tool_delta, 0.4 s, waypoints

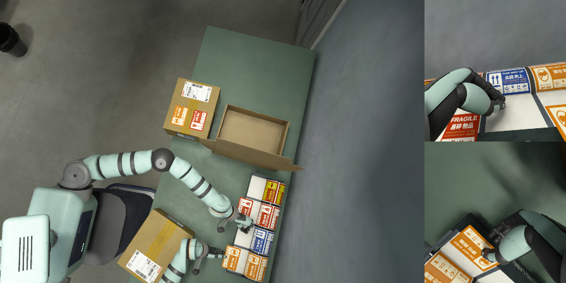R 40 1197 -260, 93 26 -28, -25 97 7, 20, tips 13 22 104, 18 54 106, 4 56 105. L 138 1165 -154, 11 79 -61, -99 10 -5, 0, tips 12 -34 104, 18 -42 105, 3 -41 105. Base. Camera 1270, -1 98 20, 100 1 0

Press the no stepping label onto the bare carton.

R500497514506500500485t500506500i500489499m500492500 L494501508t501496499i500502499m500500500 B500500500
